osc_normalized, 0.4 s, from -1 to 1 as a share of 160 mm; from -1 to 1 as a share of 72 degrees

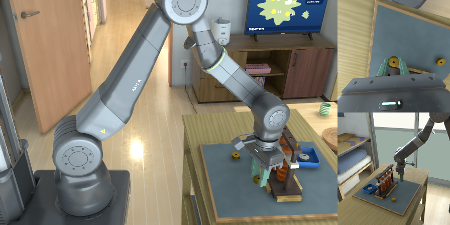R 552 54 879, 0 0 -100, -39 92 0, 27. Base. Camera 285 -685 1534, 1 86 -51, 100 -1 0

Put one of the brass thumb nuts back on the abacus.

[0.044, -0.003, 0.582, 0.000, 0.000, 0.007, 0.61, 0.000, 0.000, 0.000]
